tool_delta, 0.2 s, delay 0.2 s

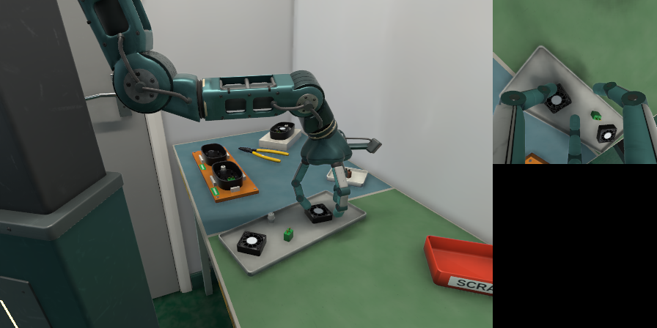R 156 348 519, 5 98 -20, -71 -10 -70, 66, tips 0 -41 152, 36 21 152, -36 21 153. Base. Camera 1210, -2 43 90, 100 4 0

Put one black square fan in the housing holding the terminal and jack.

R495496531500500500499t500500500i499500500m501500500 B500500500
